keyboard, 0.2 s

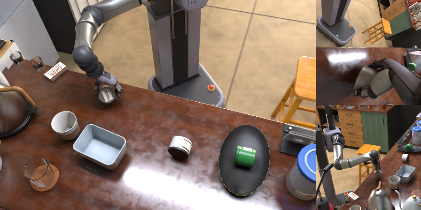R -268 971 729, -28 94 -21, 94 31 14, 57, tips 12 4 104, 18 73 106, 4 74 105, -10 73 102. Camera 1024, -6 82 56, 100 7 0

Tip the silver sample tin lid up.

> f1 k8 e3 l2 x15
